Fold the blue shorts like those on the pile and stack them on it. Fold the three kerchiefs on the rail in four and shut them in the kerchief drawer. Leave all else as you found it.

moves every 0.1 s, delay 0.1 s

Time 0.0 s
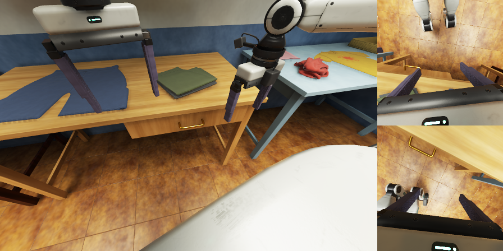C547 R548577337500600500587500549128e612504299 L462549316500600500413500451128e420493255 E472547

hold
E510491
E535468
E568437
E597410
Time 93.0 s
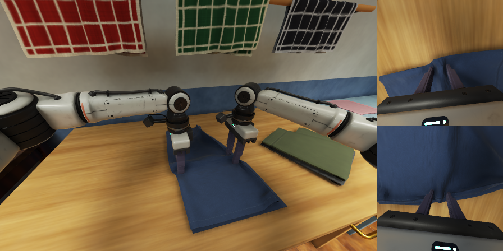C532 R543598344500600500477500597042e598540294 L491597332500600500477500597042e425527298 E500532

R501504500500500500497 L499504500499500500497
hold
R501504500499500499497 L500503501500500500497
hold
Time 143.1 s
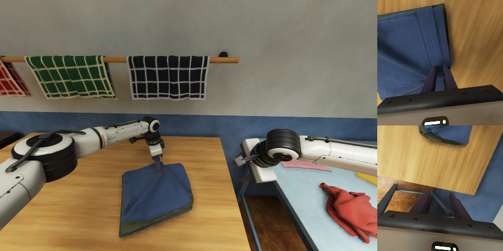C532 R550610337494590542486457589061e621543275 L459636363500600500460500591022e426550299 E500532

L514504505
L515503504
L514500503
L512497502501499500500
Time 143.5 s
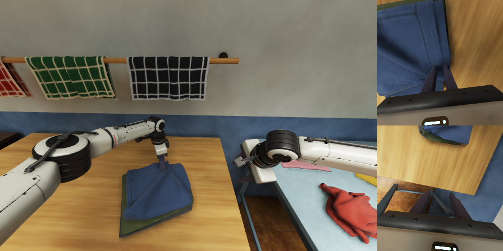C532 R550610337494590542486457589061e621543275 L465637365500600500460500592022e433551300 E500532

L508493501503499501500
L503489500505500501500
L501487498505500502500
L500488496505500502500
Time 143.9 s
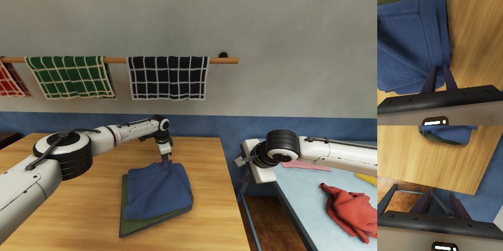C532 R550610337494590542486457589061e621543274 L468634366498600504459496591022e433549300 E500532

L501488495505500502500
L500489494505500502500
L500489494505500502500
L501490494504500502500
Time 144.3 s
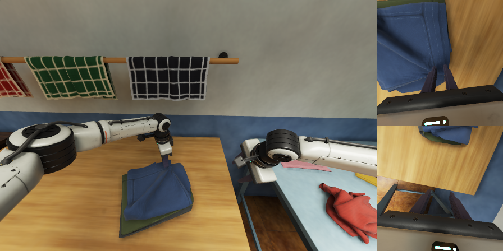C532 R550610337494590542486457589061e621543274 L469629364495599512460487591022e426544299 E500532

L502490493503500502500e494487498
L501490493503500501500
L500492494503500501500
L500494496
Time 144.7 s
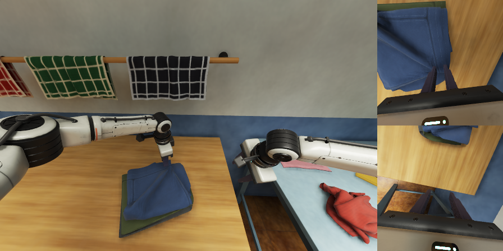C532 R550610337494590542486457589061e621543274 L469624361492598518460481590022e422538298 E500532

L500497498
L500499499500500500500
hold
hold
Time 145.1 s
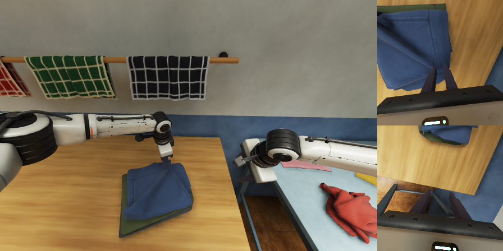C532 R550610337494590542486457589061e621543274 L469622359492598519460479589022e421537298 E500532

R493501502499499500497 L498500500
R486502504498498500494 L497500498499500500506
R478503505497498499500 L495500497
R472503506496497498491 L494500496498500499510
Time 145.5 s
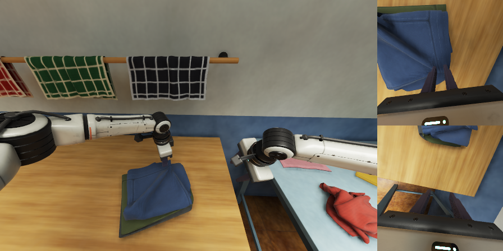C532 R547610338493591541485459590061e619543277 L468622359492598519460479589022e420537298 E500532

R469503508496496499500 L494500496498500499500
R470504508496496499496 L493501495498500499504
R471505507496496499500 L493501495498500499500
R470505507496496499497e472500519 L493500495498500499505
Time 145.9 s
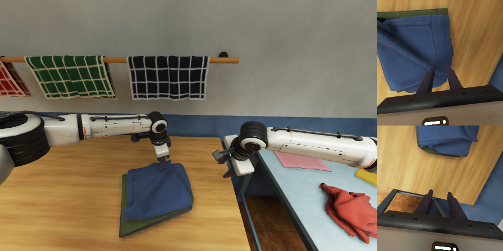C532 R535612341493594535479465591048e608544287 L466622357493598516460482590036e417537297 E500532

R469505507496496499500e471498518 L492500495498500499500
R470506508496495499495 L492500495497500499506
R471507508495495499500 L492500494
R471507507495495499495 L491499494498500499507
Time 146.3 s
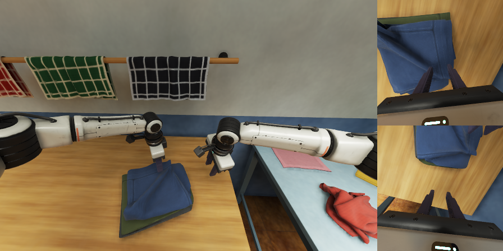C532 R521615344493596528472471592040e594544295 L462623355494599513460486590047e414537296 E500532

R471508506494495499500 L490501493497500499500
R471508506494494498494 L489501493496500499508
R471511506493494498500 L488501492496500499500
R473514505493495498497 L485501491496500499506
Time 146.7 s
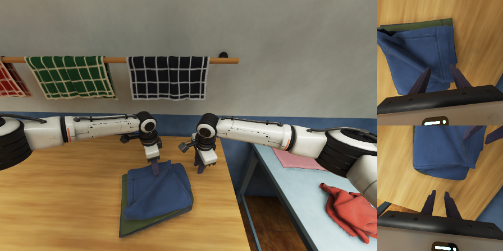C532 R508618347494598518464481591029e579546300 L458623352496600509460490591062e410537294 E500532

R475516505494497498500 L483505491497500499500
R476518505495499498496 L483509490497500499508e486502493
R479521504495500498500 L482514489497500499500e487502493
R484523504495500498500 L482518490497500498504
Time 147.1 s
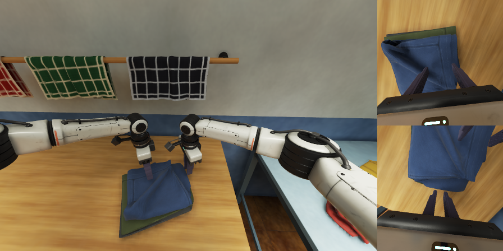C532 R497625349497600507459492591022e561550302 L451625348498600504459495591076e404538291 E500532

R490520503496500498500e470507496 L484516492497500499500
R495514502497500498500e478503495 L489512494
R499508501 L495507497499500500500
R500503500500501500497
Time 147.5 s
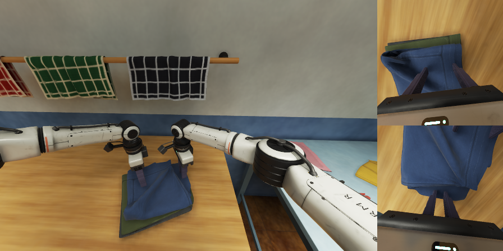C532 R492634350500600500459500591022e547554300 L445632344499600500459499591080e400540289 E500532

R501500501501501500508
hold
hold
hold
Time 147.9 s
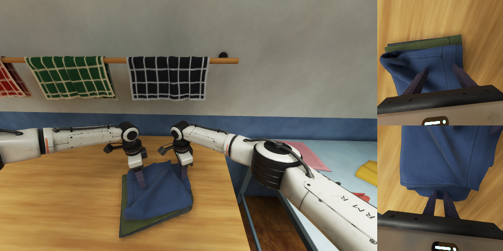C532 R492635350500600500459500591019e547555300 L444632344500600500459500591080e399541289 E500532

hold
R500499500
hold
hold
hold
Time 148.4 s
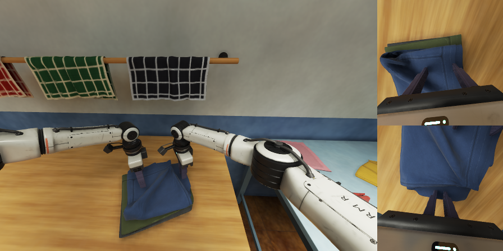C532 R492634350500600500460500591020e547555300 L444632344499600500460500591080e399541289 E500532

R500501500
R500502500
R500503500
R500503500
R500504500
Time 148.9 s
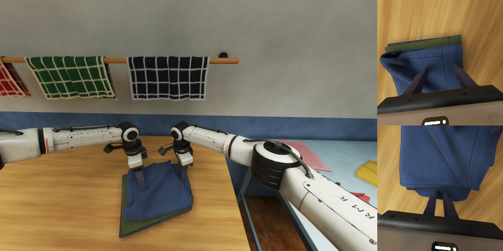C532 R492635350500600500460500591020e547555300 L444632344499600500460500591080e400541289 E500532

R500505500
R500505500
R500504500
R500504500
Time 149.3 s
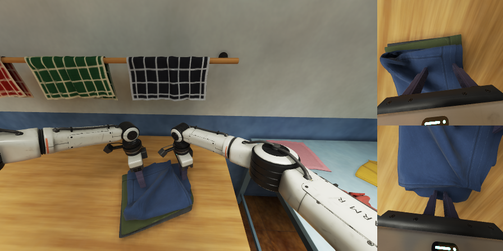C532 R492637350500600500460500591020e546556300 L444632344499600500460500591080e400541289 E500532

R500505500
R500505500
R500500500
hold
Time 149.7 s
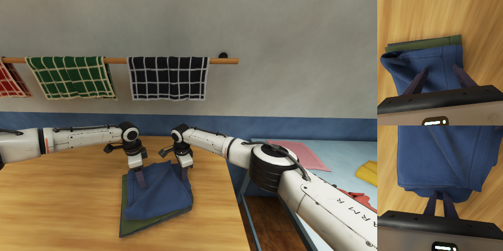C532 R492638350500600500460500591020e546557300 L444632344499600500460500591080e399541289 E500532

hold
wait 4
R500501499
R500502499
hold
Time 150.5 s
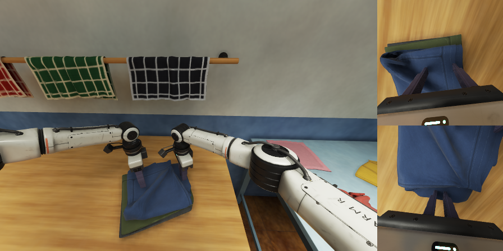C532 R492638350500600500460500591020e546557300 L444632344499600500460500591080e400541289 E500532

R499503500
hold
R500503499
hold
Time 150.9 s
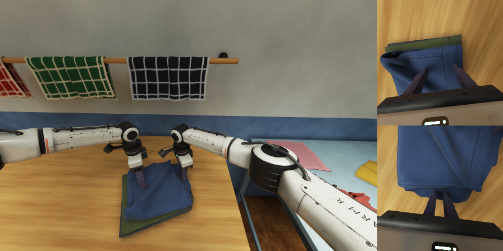C532 R492638350500600500460500592020e546557300 L444632344499600500459500591080e399541289 E500532

hold
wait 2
L500501500
R500504499 L500502500
L500504500
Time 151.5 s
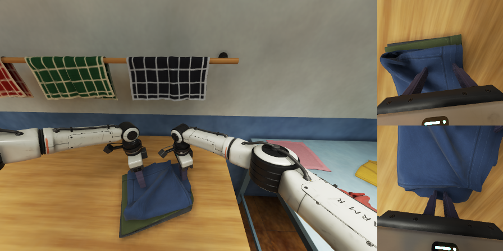C532 R492638350500600500460500591020e546557300 L444633344499600500460500591080e399541289 E500532

L500504501
L500504501
L500504500
L500505500
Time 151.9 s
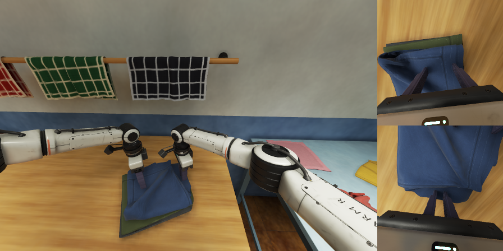C532 R492638350500600501460500591020e546557300 L444634344499600500459500591080e400542289 E500532

L500505500
L500504501
L500504501
L500505500
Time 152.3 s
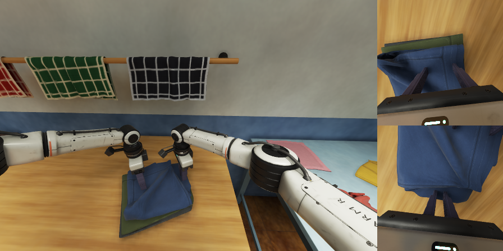C532 R492638350500600501460500591020e546557300 L444636344499600500460500591080e400543289 E500532

L500506500
R499504499499499500500 L500506500
L500500500
hold
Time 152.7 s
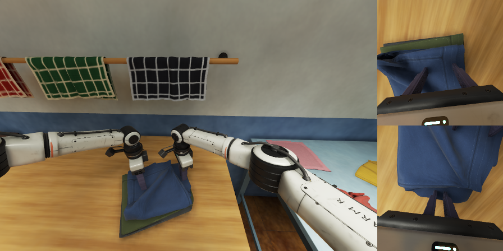C532 R492638350500600500459500591020e546557300 L444637344499600500460500591080e400543290 E500532

hold
hold
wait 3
L498501500
L496502499
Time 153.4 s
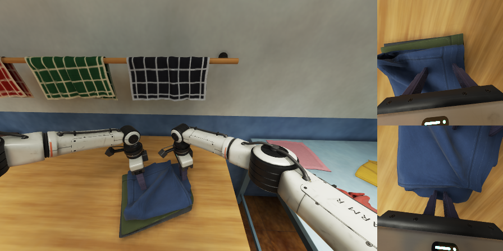C532 R492638350500600500459500591020e546557300 L444636344499600500460500591080e400543289 E500532

R500503499 L495502498
L493501497
L492501497
R500503499500500500500 L491502497
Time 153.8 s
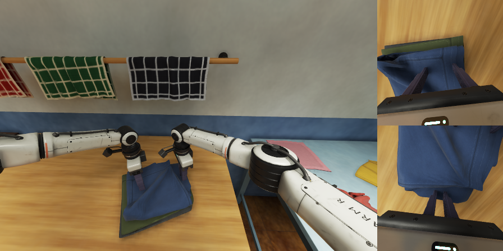C532 R492638350500600500459500591020e546557300 L442636343500600500460500591080e398543288 E500532

L492502497
L493501497
L492501497
L492502496
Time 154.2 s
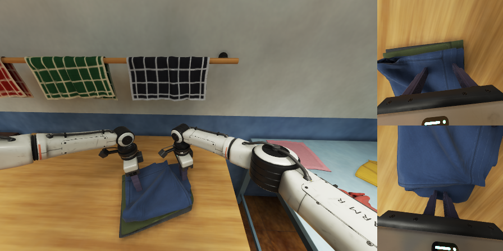C532 R492638350500600500459500591020e546557300 L440636342500600500460500591080e396543287 E500532

L492501497
L492501497
L492501497
L493501497500500500500
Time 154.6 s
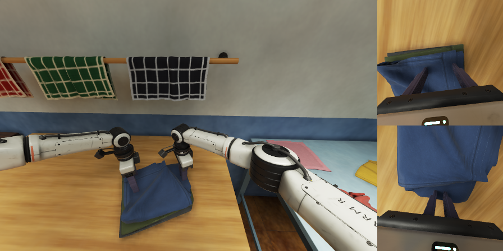C532 R492638350500600500459500591020e546557300 L437636340500600500459500591080e394543285 E500532

L495501498
L496501499
R500504500
hold
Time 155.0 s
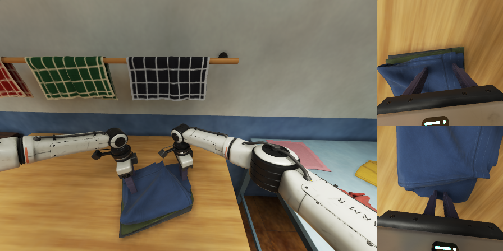C532 R492638350500600500459500591020e546557300 L435636340500600500459500591080e392543284 E500532

hold
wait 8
L498501500
L497501499
L495501498
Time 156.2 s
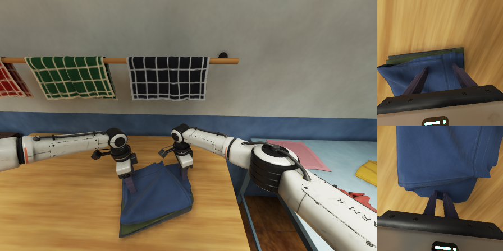C532 R492638350500600500459500591020e546557300 L434636339500600500459500591080e392543284 E500532

L494501497
L494501496
L494501496
L494501497
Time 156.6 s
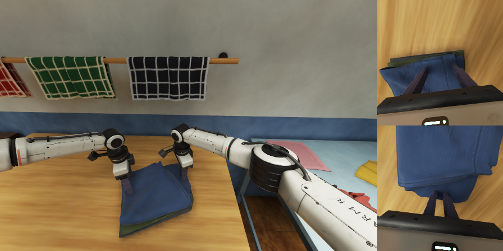C532 R492638350500600500459500591020e546557300 L432636338500600500459500591080e390542282 E500532

L493501497
L493501497
L494501497
L494501497
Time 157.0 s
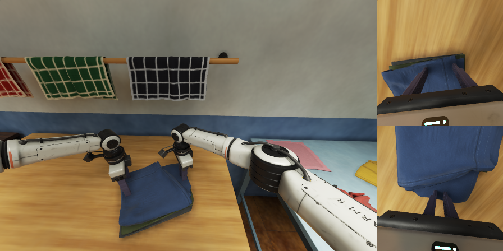C532 R492638350500600500459500591020e546557300 L429636336500600500459500591080e388542280 E500532

L494501497
L495501498
L496501498
hold
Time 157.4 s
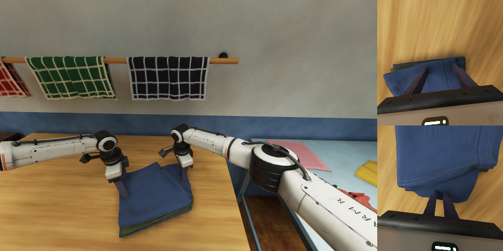C532 R492638350500600500459500591020e546557300 L427636335500600500459500591080e386542278 E500532

hold
hold
R500500499 L500496501499499500497
R500495499500500500503 L500490501
R500488500 L500484501500500500496
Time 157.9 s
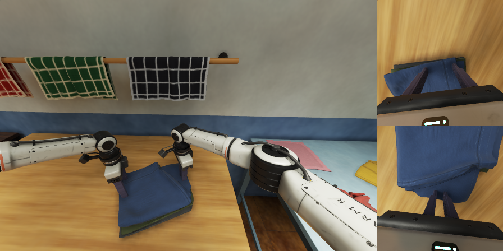C532 R492638350500600500459500591020e546557300 L427636335500600500459500591080e386542278 E500532

R500481500500500500505 L501480499500500500490
R500479500501500501500 L502481496
R501480500502501501500 L504484493500500500496
R503484501502501501500 L506489487
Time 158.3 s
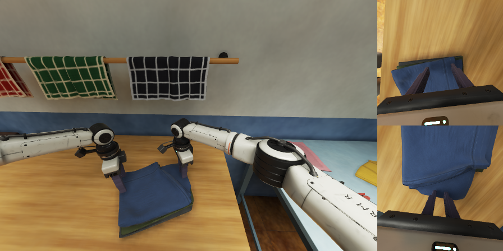C532 R492631350499600501459499591025e549553301 L427628334500600500459500591070e384539277 E500532

R503488501503501501500 L508493482500500500497
R504492500503501501500 L509496480
R505493499502500501503 L510496480499500499497e495495494
R506493500502500501500 L509497480
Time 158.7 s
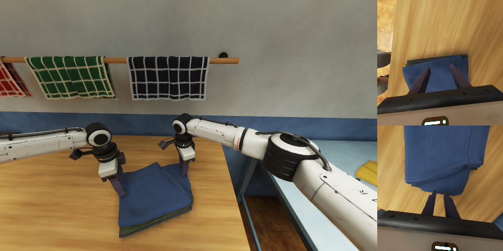C532 R493625350498600505461494592025e555551302 L431624327500600500459500591063e382538274 E500532

R505494500502501501500 L509497480500500500497
R505494500502501501500 L509498479
R506493501502501501504 L509498479500500500495
R506492500502501501500 L510498479
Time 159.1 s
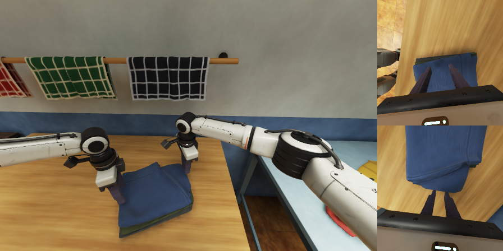C532 R496622350497600509461491592028e560549302 L435623318500600500459500591057e380537271 E500532

R507492500502501501500 L509498480499500500496
R509488501504501502500e520490499 L508501482
R512485503507502503500 L507504484e498499498
R513484504509503503500 L506510488e499500500
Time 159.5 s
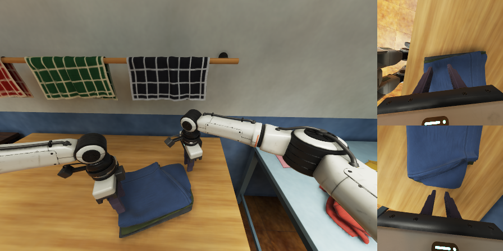C532 R499618350494599513463486592029e567546302 L439622310500600500459500591048e378536269 E500532

R512484504510503503500 L504516493e502505503
R510488503508502503500 L502521495e501507503
R508491502506501503500 L501521498500500500497
R505495501505501502500 L500518499
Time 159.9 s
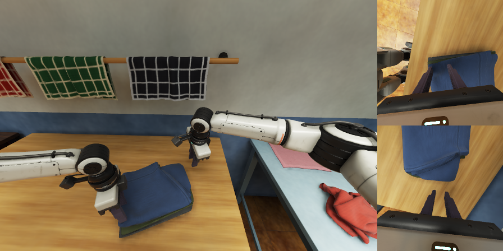C532 R504612352490596527468471590029e578543301 L441629306500600499459501591048e379539270 E500532

R502499500503501501500 L500513499
L500507500
R500500500 L500502501
hold
